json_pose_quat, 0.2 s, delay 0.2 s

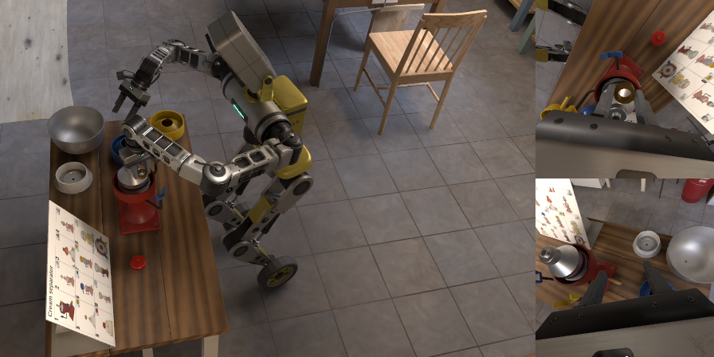R 452 -257 317, 65 17 -74, 25 -97 0, 63. L 489 28 314, 0 0 -100, 99 15 0, 35. Base. Camera 802 1161 1643, -39 -53 -76, -86 50 9
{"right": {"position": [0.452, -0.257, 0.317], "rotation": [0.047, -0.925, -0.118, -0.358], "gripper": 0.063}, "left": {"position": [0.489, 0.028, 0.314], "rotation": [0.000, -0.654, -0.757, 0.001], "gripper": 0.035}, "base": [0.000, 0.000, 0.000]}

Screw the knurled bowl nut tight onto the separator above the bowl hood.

{"right": {"position": [0.452, -0.257, 0.318]}, "left": {"position": [0.498, -0.043, 0.327], "rotation": [-0.003, -0.603, -0.798, 0.000], "gripper": 0.025}}
